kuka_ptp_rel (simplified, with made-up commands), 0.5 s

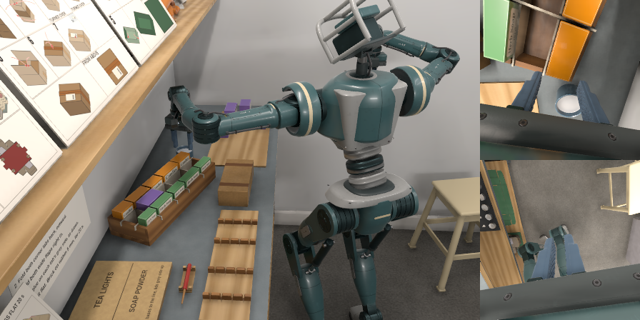R joints 100 64 -75 119 -75 109 73, 369 -274 250, 1 -1 -100, -27 -96 1, 15. L joints 93 97 -92 96 -90 91 -40, 333 562 125, 0 0 -100, 63 77 0, 52. Torso joints 334. Base. Camera -1223 850 943, 82 -27 -49, -33 -94 -3

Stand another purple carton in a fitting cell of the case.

L: PTP_REL {A1 -2.17, A2 -20.35, A3 1.89, A4 -4.75, A5 -0.10, A6 -0.37, A7 21.28}
L: GRIP(57.1)
